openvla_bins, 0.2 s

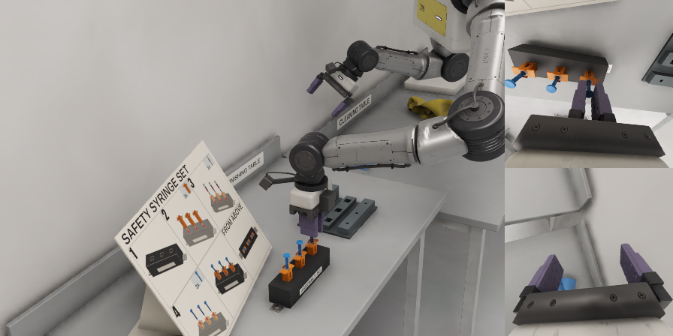R 215 -201 1987, -63 73 27, -67 -68 29, 94. L 126 127 1413, 5 90 43, 55 -38 75, 13. Base. Camera 837, -5 -90 -43

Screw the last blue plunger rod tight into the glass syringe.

128 128 128 128 128 128 255 128 128 128 132 204 164 25 128 128 128
